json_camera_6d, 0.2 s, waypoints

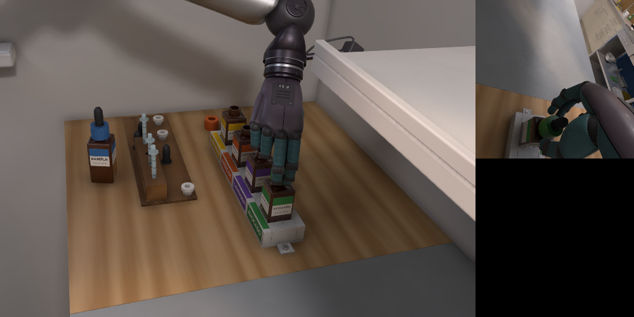R 70 16 759, -7 84 53, -10 53 -84, 37, tips 15 21 124, 24 72 126, 6 73 125, -10 41 57, -22 42 52. Base. Camera 534, 7 -84 -53
{"arm": {"position": [0.070, 0.016, 0.759], "rotation": [0.993, 0.107, -0.046, -0.096, 0.527, -0.845], "gripper": 0.037, "thumb": [0.015, 0.021, 0.124], "index": [0.024, 0.072, 0.126], "middle": [0.006, 0.073, 0.125], "ring": [-0.010, 0.041, 0.057], "little": [-0.022, 0.042, 0.052]}, "base": [0.000, 0.000, 0.000]}

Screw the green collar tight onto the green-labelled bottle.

{"arm": {"position": [0.069, 0.015, 0.758], "rotation": [0.877, -0.203, 0.435, 0.475, 0.496, -0.727], "gripper": 0.039, "thumb": [0.015, 0.020, 0.124], "index": [0.024, 0.074, 0.126], "middle": [0.006, 0.073, 0.125], "ring": [-0.010, 0.040, 0.062], "little": [-0.021, 0.039, 0.056]}, "base": [0.000, 0.000, 0.000]}
